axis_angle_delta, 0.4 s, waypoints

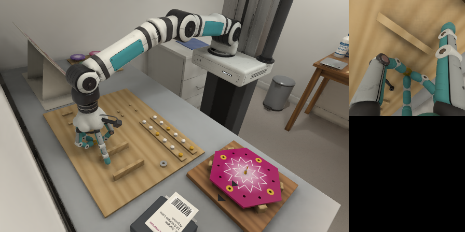R 803 76 832, 0 0 -100, 93 -36 0, 16, tips 0 -16 132, 102 -33 138, 10 13 133, -9 13 132, -103 -33 138. Base. Camera 975 635 1378, -56 -57 -60, -75 65 8

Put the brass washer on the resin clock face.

position: -8.7 11.5 2.9; rotation: 0.31 0.44 0.84 0.6; gripper: 0.1; thumb: 0.0 0.2 -0.2; index: 0.0 0.0 0.0; middle: -0.3 -0.3 -0.3; ring: 0.2 -0.2 -0.2; little: 0.0 0.0 0.0
base: 0.0 0.0 0.0
